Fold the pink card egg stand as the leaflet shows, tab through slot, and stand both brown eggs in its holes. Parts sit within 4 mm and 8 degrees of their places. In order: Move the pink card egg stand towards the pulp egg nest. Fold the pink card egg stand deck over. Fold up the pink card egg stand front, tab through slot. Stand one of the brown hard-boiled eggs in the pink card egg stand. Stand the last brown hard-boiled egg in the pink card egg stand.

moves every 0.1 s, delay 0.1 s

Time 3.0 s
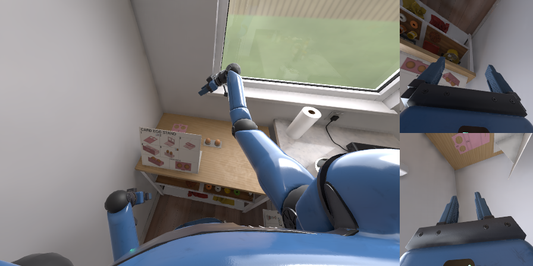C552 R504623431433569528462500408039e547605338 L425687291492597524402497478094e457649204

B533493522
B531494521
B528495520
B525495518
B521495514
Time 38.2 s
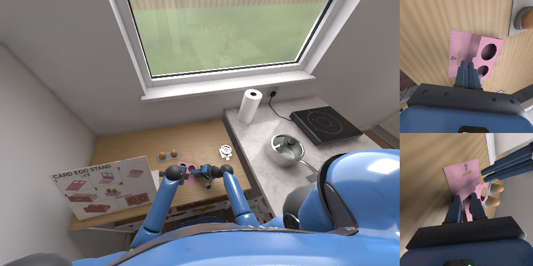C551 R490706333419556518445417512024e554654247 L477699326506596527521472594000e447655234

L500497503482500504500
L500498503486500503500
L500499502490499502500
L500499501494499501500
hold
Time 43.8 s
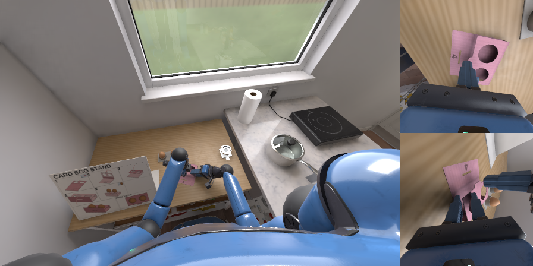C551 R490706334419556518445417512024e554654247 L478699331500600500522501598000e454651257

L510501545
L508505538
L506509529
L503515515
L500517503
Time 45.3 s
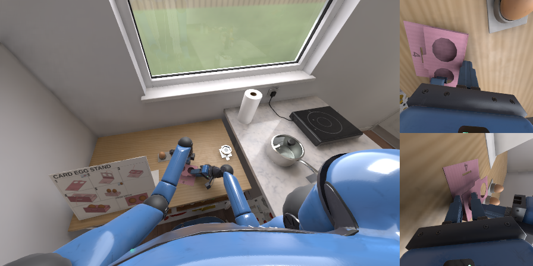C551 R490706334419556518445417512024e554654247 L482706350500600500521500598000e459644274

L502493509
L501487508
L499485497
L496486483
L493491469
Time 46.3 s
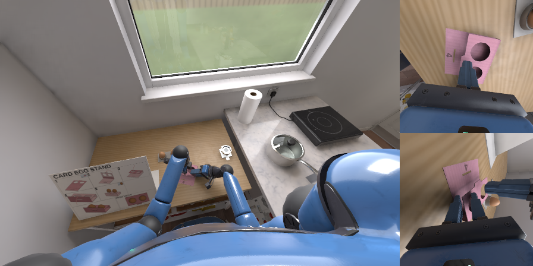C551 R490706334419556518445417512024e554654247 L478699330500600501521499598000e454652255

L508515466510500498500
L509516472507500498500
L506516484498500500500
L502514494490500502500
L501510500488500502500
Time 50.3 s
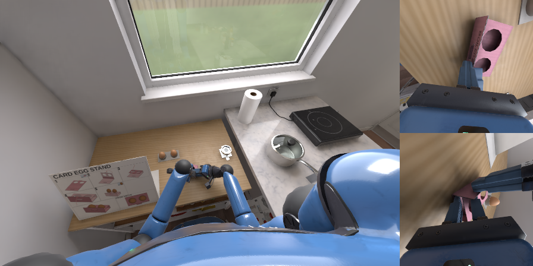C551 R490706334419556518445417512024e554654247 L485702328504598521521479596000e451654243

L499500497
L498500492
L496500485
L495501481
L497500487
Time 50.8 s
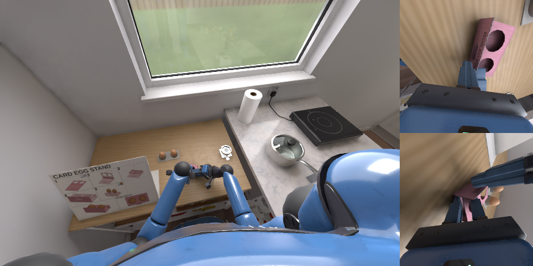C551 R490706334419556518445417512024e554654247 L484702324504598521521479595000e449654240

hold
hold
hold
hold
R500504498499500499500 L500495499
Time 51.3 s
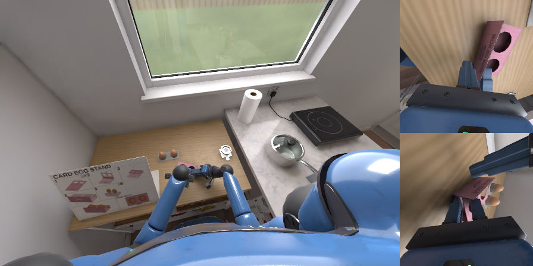C551 R490706334419556518445417512024e554654247 L484702321504598521521479595000e448655237

R501501499499501499500 L499487498500500500513
R506496498 L498478495
R511491497 L496472491500500500537
R516484496 L491474482
R518478496500501500503 L485480473499500500538
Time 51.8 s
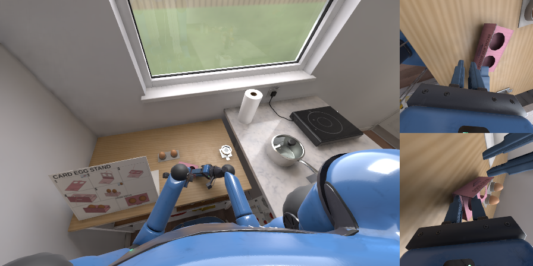C552 R494703332420557518444418513025e554654243 L482691317504598521521478595029e447655233

R513473499500501499500 L478488465
R504471503500500497511 L474494460500500500534
R488476512501500492500 L473497457
R474483521502501487507 L473497457500500500520
R466491527503501481500 L474497460
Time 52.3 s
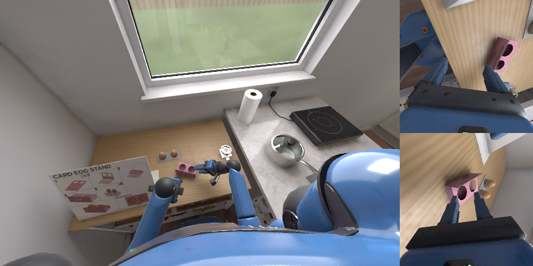C551 R495690336426564520437423513042e554654248 L470686296504598521521479595092e438651210

R463496530504501477507 L477497464
R461498531505500475500 L483498473
R462498532506500474508 L489499483
R462498532506501474500 L495499492
R462498531506501474504
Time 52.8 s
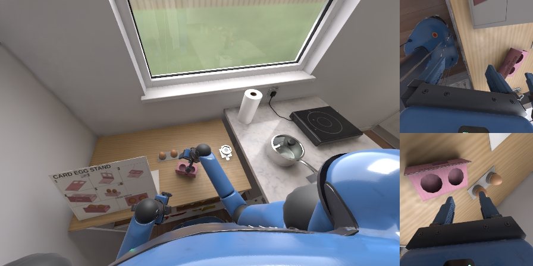C551 R476688351457586527412453508058e544653269 L460684281504598521521479595094e435645195

R464497530506501475500
R467495528505500477500
R475495521504500482500
R484497513503500488500 L500500499
R494499505
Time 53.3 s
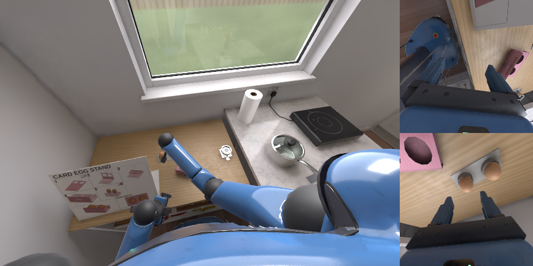C552 R456686366500593537400497507062e514639291 L460684281504598521521479595094e435645194

R499499501501500499500
hold
R501500500500500500500
R500501501
R500505502
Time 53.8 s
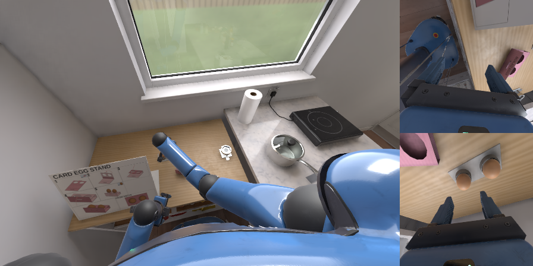C551 R455686367502593538400500507062e513638292 L460684281504598521521479595094e435645194

R502509504
R503514507 L500500500
R503518508
R502519506499500500500
R501518504
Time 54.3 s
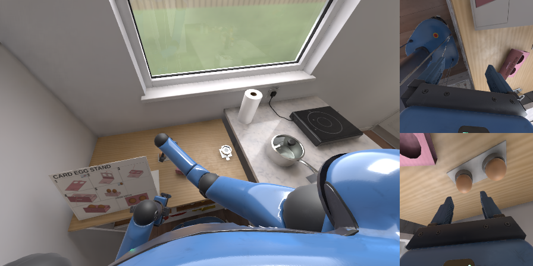C551 R456693371503593537400500507062e512637294 L460684281504598521521479595094e435645194

R501516502
R500514501501500500476
R500510501
R500506500
R500503500
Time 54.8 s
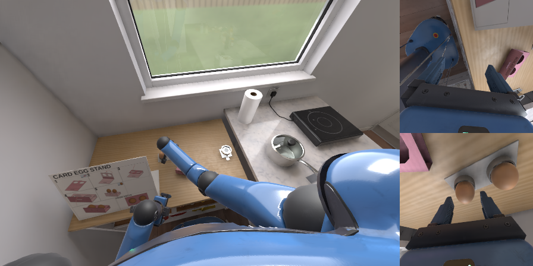C551 R456701372503593537400500507059e512636295 L460684281504598521521479595094e435645194

hold
hold
R500497500
R500492500499500500497
R501484499
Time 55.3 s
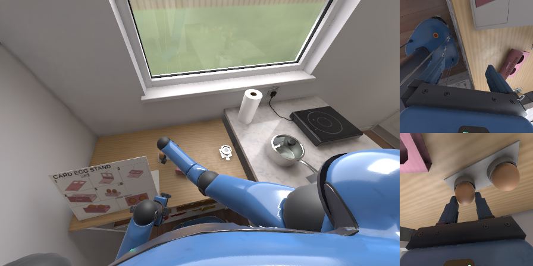C551 R456701372503593537400500507040e512636295 L460684281504598521521479595094e435645194

R503477498
R507473494
R513472488500501500500
R521477481500503500500
R528485474500505500500
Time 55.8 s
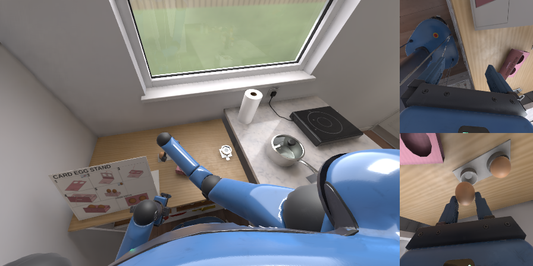C551 R462686366503593537400500509040e518641290 L460684281504598521521479595094e435645194

R534493468500506500500
R538499465500507499500
R538503465500507499500
R535506468500506500500
R529510473500505500500
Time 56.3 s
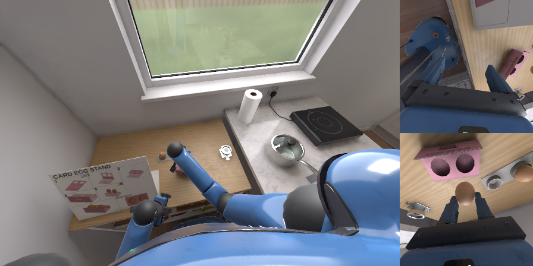C551 R481686348507593537402499520040e534651274 L460684281504598521521479595094e435645194

R522513479
R514512487
R508509493
R504505497
hold
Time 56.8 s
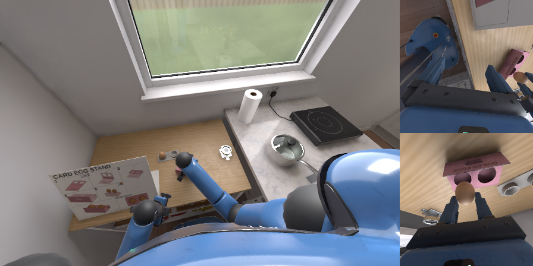C551 R489691342508593536403499523040e541654267 L460684281504598521521479595094e435645194

hold
hold
R500506499500501499500
R501512499
R501516499
R501518500
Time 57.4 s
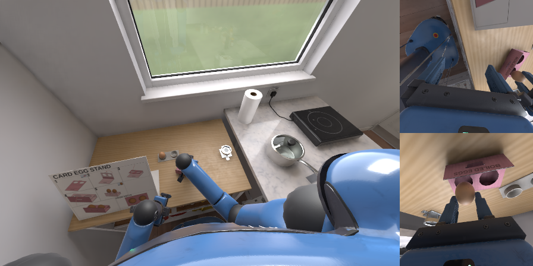C551 R489694342509593536403500523040e541654267 L460684281504598521521479595094e435645194

R501516500
R500513499
R500509499
R500505500500500500514
hold
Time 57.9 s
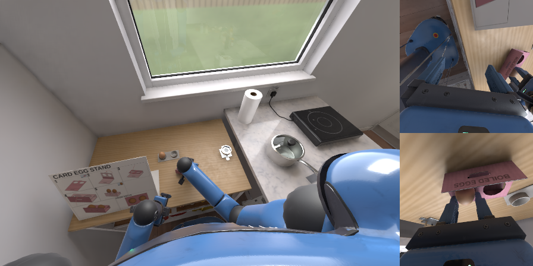C551 R489702341509593536403500524040e542654266 L460684281504598521521479595094e435645194

hold
hold
hold
hold
hold
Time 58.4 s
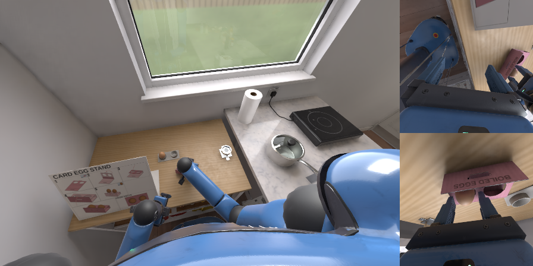C551 R489702341509593536403500524054e542654266 L460684281504598521521479595094e435645194

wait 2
R500495500
R499490500
R497484501500499500500
R494479503500497500503
R484480507500493500500
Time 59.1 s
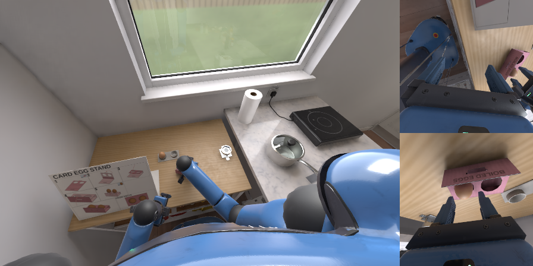C551 R488697342509593536403500522054e542654266 L460684281504598521521479595094e435645194

R473484512500488500504
R463489517500484500500
R456493519500481500500
R452494520500479500500
R452494520500479500503
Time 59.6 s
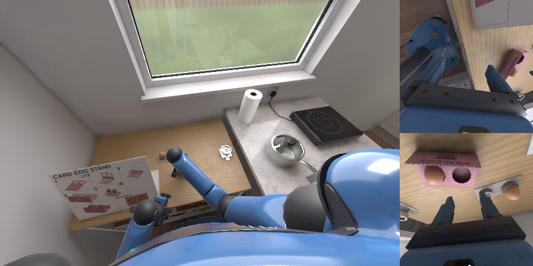C551 R470690350499593537400501494058e532651275 L460684281504598521521479595094e435645194

R453494520500479501500
R454494519500479501500
R456495518500481501500
R460495516500483501500
R470496512500487500500
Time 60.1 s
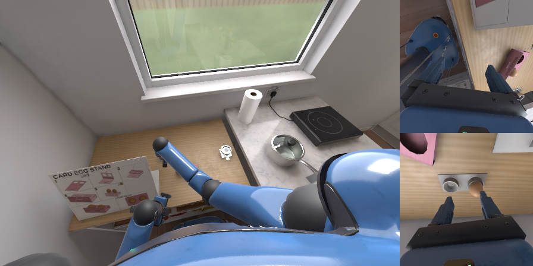C551 R444688360484593534410500457061e516641288 L460684281504598521521479595094e435645194

R481497508500491500500
R491498504
R498499501500499501500
hold
hold
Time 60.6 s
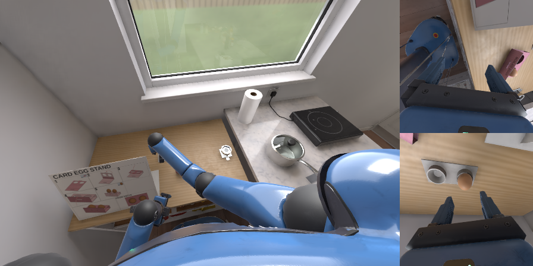C551 R437687363481593532415500447061e509635293 L460684281504598521521479595094e435645194

hold
hold
R499504501
R498509503
R497514505
R496518506500499500500
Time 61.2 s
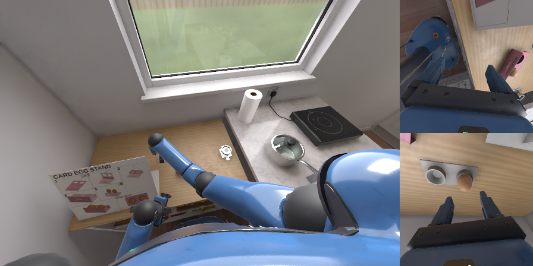C551 R437689364480593532415500447061e509635294 L460684281504598521521479595094e435645194

R496518505
R498517504
R499515502
R499513501500500500477
R500510500
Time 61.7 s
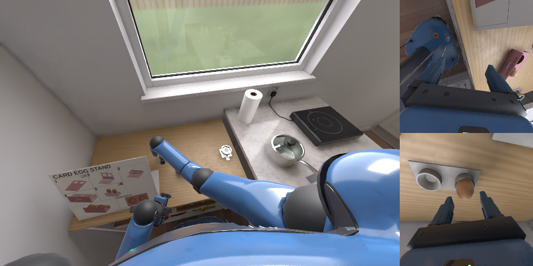C551 R435698366480593531415500447061e506632296 L460684281504598521521479595094e435645194

R500507500
hold
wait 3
R500499500500500500496
hold
hold
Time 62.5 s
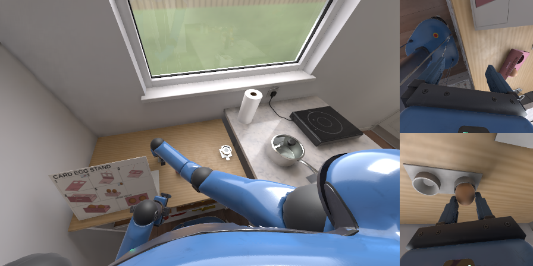C551 R435702367480593531415500447041e506631297 L460684281504598521521479595094e435645194

R501499499
hold
R500499500
hold
R500498500
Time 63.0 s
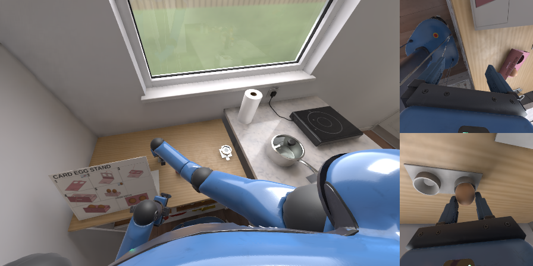C551 R435701367480593531415500447041e506631297 L460684281504598521521479595094e435645194

R500494500
R501488499
R502481498
R506475497500501500500
R511471494500502500500
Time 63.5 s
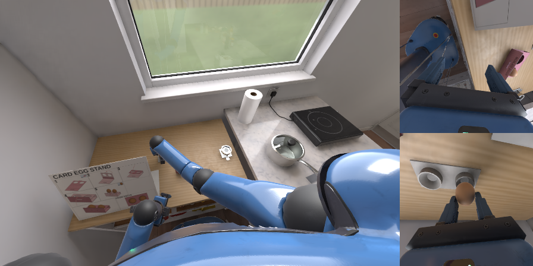C551 R436695366480593531415500447041e507632296 L460684281504598521521479595094e435645194

R517474490500507500500
R524481487500513500500
R529490484500519500500
R533497483500524500500
R535500482500527499500
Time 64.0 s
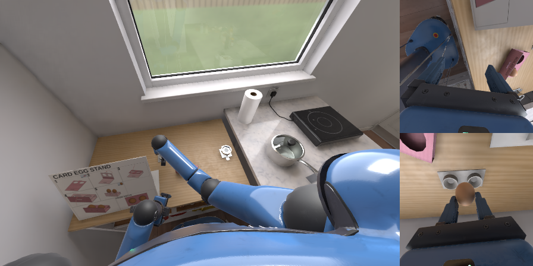C551 R448684359487593535405499468041e515640288 L460684281504598521521479595094e435645194

R535501481500528499500
R534502481500526499500
R533504482500524499500
R530507484500520500500
R526512486500513500500
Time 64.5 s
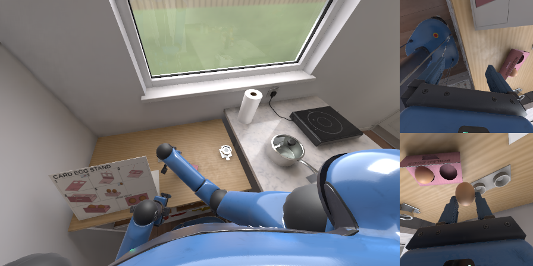C551 R466685349506593537401500515041e523647280 L460684281504598521521479595094e435645194

R520513489500507500500
R512511492
R506507496
hold
hold
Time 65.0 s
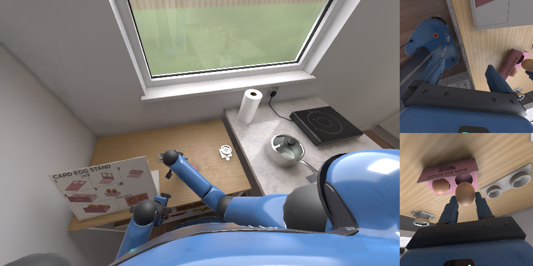C551 R474691345509593536403500524041e530650274 L460684281504598521521479595094e435645194

hold
hold
R500506499
R500512499
R500516499
R500518500
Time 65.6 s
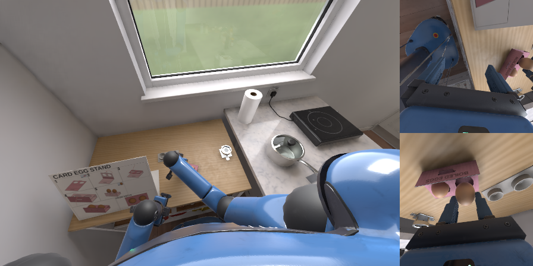C551 R474695345509593536403500524041e531651274 L460684281504598521521479595094e435645194

R500516500
R501513500
R501509499
R500505499500500500513
hold
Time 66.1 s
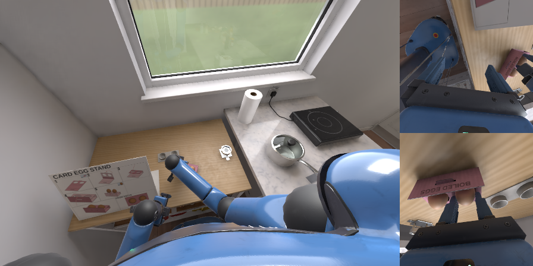C551 R474702345509593536403500524041e531651273 L460684281504598521521479595094e435645194

R500500500
hold
hold
hold
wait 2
R500495500
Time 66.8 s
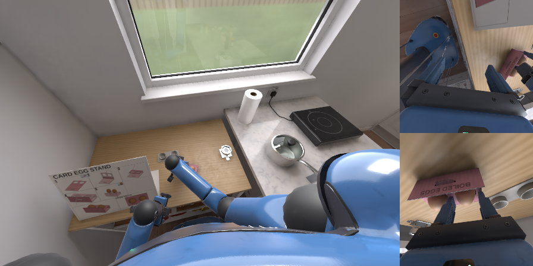C551 R474702345509593536403500524054e531651273 L460684281504598521521479595094e435645194

R500488500500500499513
R502479500
R506472499500500500531
R515467496
R524466494500500500520
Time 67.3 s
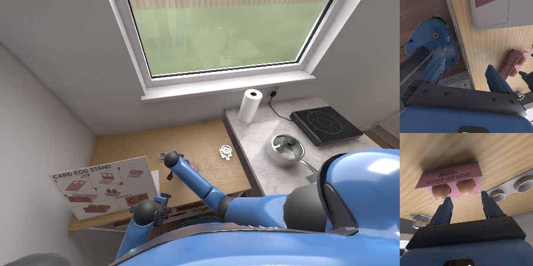C551 R477692344509593536403500524081e533651273 L460684281504598521521479595094e435645194

R529467493
R530469493
R524476495
R516485496
R507492498
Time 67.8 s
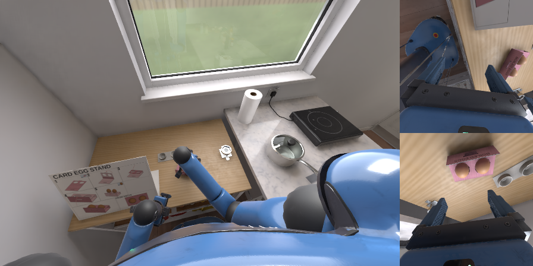C551 R489677341509593537403500524094e538653269 L460684281504598521521479595094e435645194

hold
hold
hold
hold
R501500500
hold
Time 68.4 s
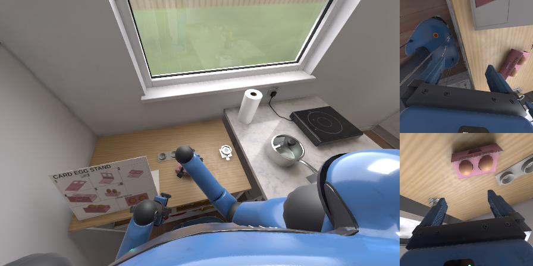C551 R491675341509593536403500524094e539653269 L460684281504598521521479595094e435645194

R500500500
hold
hold
hold
hold
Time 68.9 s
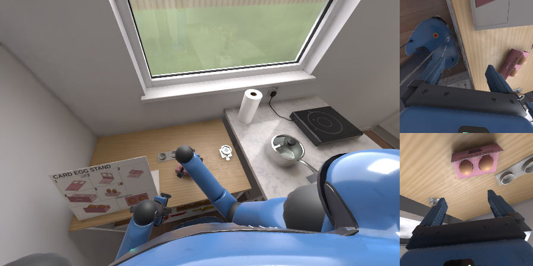C551 R491675341509593536403500524094e539653269 L460684281504598521521479595094e435645194

hold
hold
hold
hold
hold
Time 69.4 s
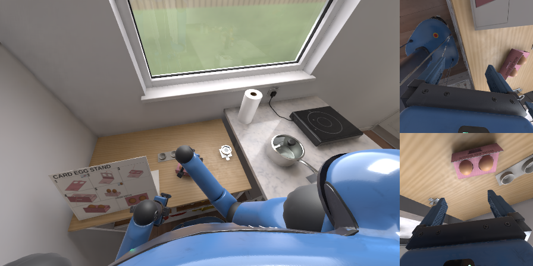C551 R491675341509593536403500524094e539653269 L460684281504598521521479595094e435645194

done
